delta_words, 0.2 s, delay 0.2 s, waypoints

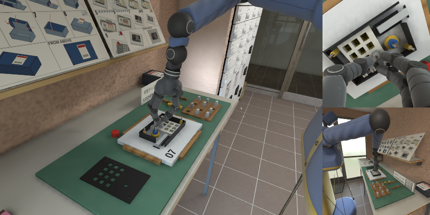R 28 438 751, -14 99 -4, -89 -15 -43, 10, tips 0 -18 177, 15 17 179, -15 12 177. Base. Camera 522, 3 46 89, 100 -6 0

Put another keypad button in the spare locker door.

R right 7 up 19 away 7 open 7t500497500i500502500m500507502 B500500500
